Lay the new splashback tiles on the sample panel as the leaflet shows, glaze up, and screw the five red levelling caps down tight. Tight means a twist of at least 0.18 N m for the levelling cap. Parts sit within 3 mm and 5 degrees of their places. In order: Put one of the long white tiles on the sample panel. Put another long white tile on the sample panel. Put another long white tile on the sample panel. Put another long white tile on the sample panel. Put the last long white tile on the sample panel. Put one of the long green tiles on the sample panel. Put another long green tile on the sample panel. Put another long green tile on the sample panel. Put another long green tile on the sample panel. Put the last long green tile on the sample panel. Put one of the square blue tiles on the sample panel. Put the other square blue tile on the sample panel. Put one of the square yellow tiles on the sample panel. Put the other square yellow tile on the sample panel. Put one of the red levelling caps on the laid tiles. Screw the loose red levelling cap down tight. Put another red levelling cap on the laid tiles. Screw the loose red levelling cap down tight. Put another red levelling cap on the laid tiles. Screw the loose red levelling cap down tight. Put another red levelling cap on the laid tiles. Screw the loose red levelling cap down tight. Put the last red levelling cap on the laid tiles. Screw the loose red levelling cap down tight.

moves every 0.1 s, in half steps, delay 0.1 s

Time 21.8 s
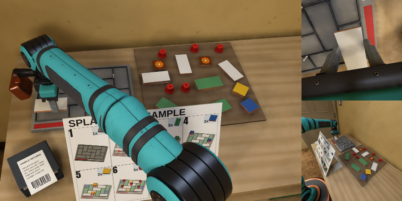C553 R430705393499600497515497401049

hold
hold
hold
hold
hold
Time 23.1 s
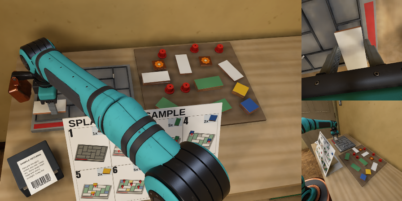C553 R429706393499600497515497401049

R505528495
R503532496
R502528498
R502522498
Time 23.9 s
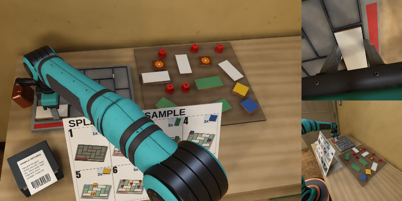C553 R430714393499600497515497401049

R502500500506500499500
hold
hold
hold
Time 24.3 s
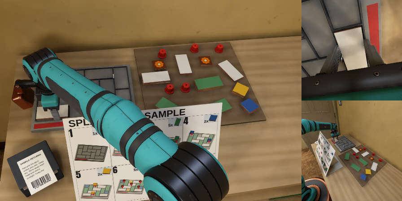C553 R430714393500600499515499401049

R502498500500500500514
R502498500500500500508
hold
hold
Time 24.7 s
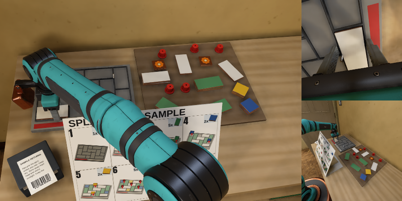C553 R430714393500600499515499401057

hold
R502488498
R502474498
R506450499
R514428504
R547422522
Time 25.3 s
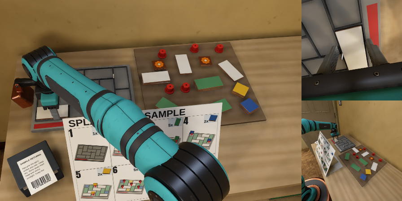C553 R430710393500600499515499401057

R585426540
R622446560500498500500
R645464569
R658482575
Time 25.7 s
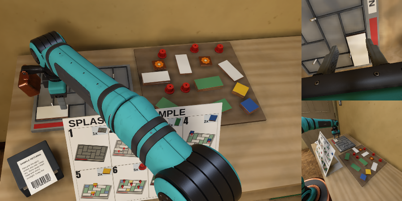C553 R443700399499600499516499401057

R663492579
R665496578502498498500
R665498578
R665498578
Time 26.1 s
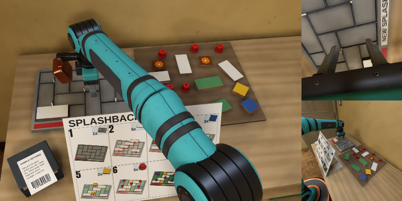C553 R467699411499600499517500401057

R665498579500498498500
R665498579
R665500580500498500500
R661506578
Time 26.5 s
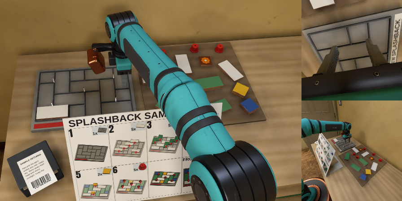C553 R492699423499600499518500402057

R653512575500498498500
R631522563
R605530550502498498500
R571534534
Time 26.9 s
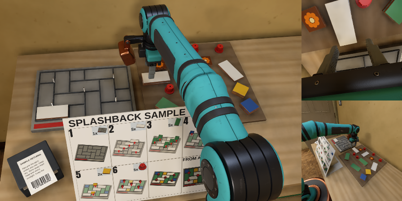C553 R514701434499600499519499402057

R541532518
R519522508
hold
R502502500
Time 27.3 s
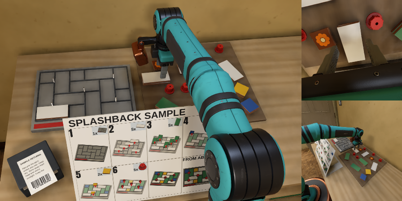C553 R521706438499600500519500402057

hold
hold
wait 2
R496498497
hold
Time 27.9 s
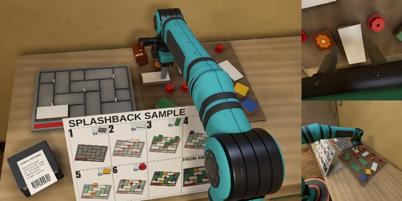C553 R521706438500600500519500402057

hold
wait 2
R499506496
R499514496
R499526496
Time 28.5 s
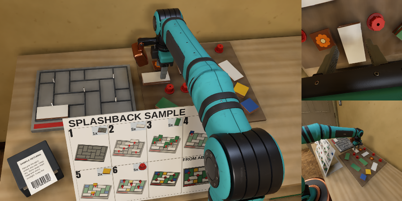C553 R521707438500600500519500402057

R498532498
R498532498
R498526498500502500500
R500520498
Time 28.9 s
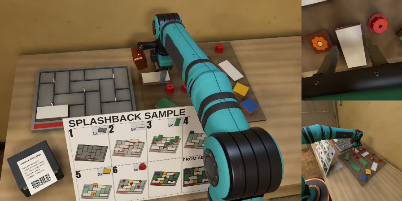C553 R521711438500600500519500402057

R500512498
hold
hold
hold
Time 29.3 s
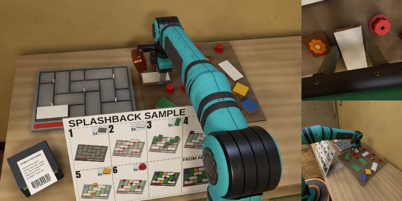C553 R521714438500600500518500402057

R500498498500500500483
hold
hold
hold
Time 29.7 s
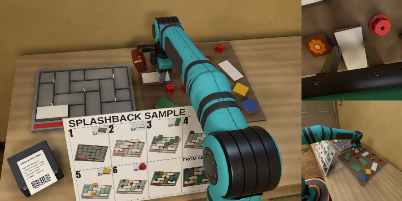C553 R521714438500600500518500402049

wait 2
R500486500
R500470500
R498448498
R498434498
R498434498
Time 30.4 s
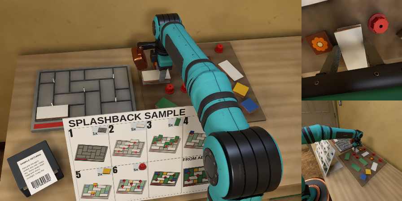C553 R521708438500600500518500402049

R500444498
R500464498
hold
hold
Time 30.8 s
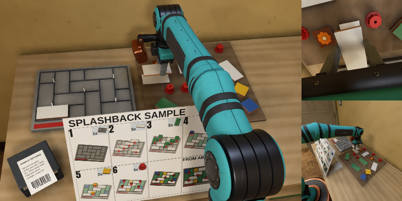C553 R521702438500600500518500402049

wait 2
R493492495
R481486490
R457482482
R432482473
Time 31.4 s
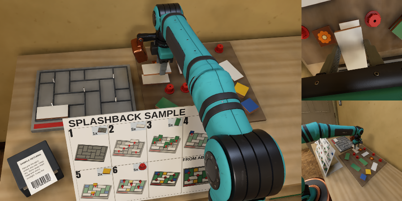C553 R519701437500600500518500402049

R399486461502500500500
R373490452
R352494442502502502500
R339496438502502502500
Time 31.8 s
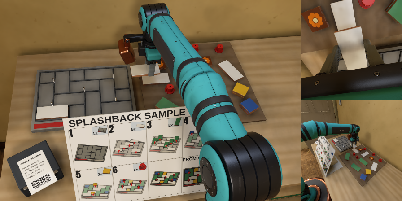C553 R504699432500600501518500402049

R333496435
R329496433502502502500
R329496433
R329498434501502504500
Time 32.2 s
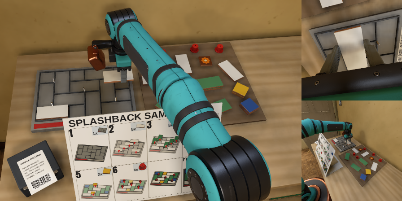C553 R479699422500600501517501401049

R334502435501502504500
R344508439
R365520447502502502500
R391530458
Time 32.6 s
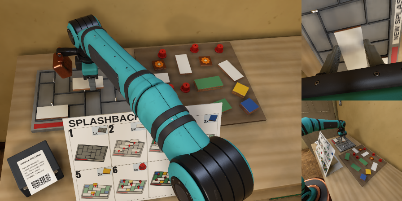C553 R453700413499600502516502401049

R427534472
R460532484
R483520491
hold
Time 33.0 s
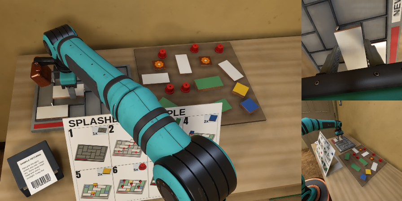C553 R442705408499600503515503401049

hold
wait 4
R504496501
hold
hold
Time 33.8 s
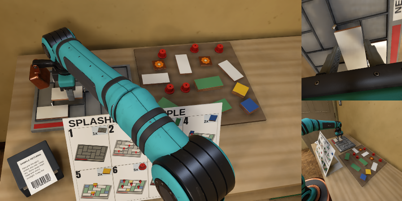C553 R441706408498600503515503401049

R504496499
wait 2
R502506498
R502518498
R502528500
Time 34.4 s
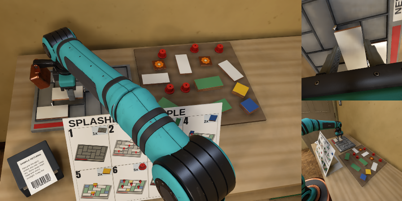C553 R441707408498600503515503401049

R502532500
R502528500
R502522498
R502514498
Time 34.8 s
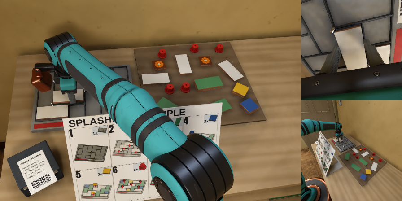C553 R441712408498600503515503401049

R505508497
R505504497498500500500
R505502497494500497500
R502502498
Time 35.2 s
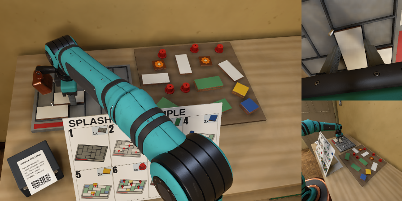C553 R442714408498600502515503401049

hold
hold
hold
R502498498500500500515
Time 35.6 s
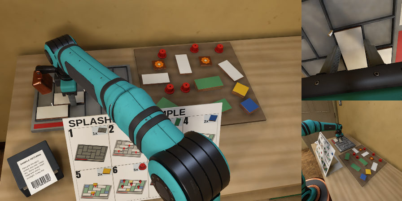C553 R442714408500600500515500401049

R502498498500500500508
hold
hold
hold
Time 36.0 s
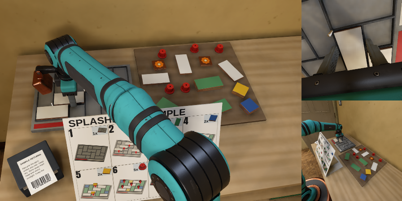C553 R442714408500600500515500401057

R502488500
R504474501
R506450501
R516430504500506500500
R548422518500520500500
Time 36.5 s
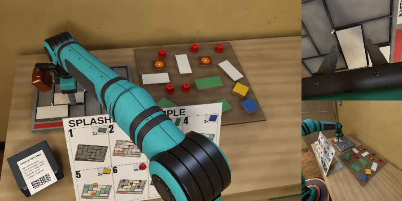C553 R442709408500600500515500401057

R586426535500536500500
R624444552500552500500
R648466561500562500500
R660484569500568500500
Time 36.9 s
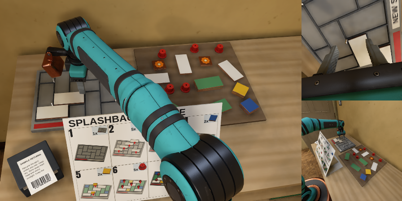C553 R457699415499600500492500400057

R664492571500570498500
R667496570500570498500
R668496570499572498500
R668498571502572499500
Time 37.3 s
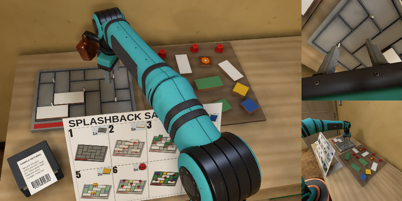C553 R482699426499600499456499410057

R668498571502572499500
R669498572502570499500
R667498571500570497500
R668498571500570497500
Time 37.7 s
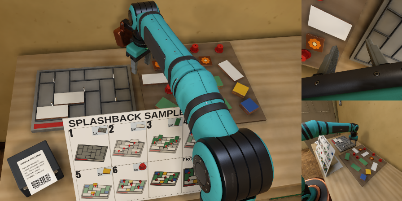C553 R508699437499600500426499433057

R668500571500572497500
R663506569501570498500
R653514564501566498500
R629524555501554498500
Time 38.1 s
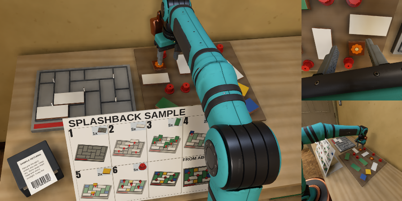C553 R533700448499600500406499465057

R603534543501544498500
R567538528501528498500
R540534515500516498500
R515524507
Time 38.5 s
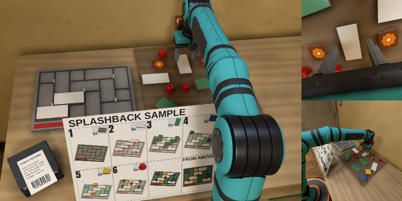C553 R546705454500600500401499484057

R506512501
hold
R500498498
hold
hold
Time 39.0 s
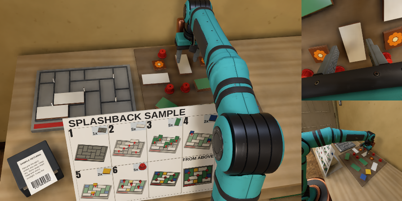C553 R547707455500600500401500485057

hold
hold
R496498497
R494498497
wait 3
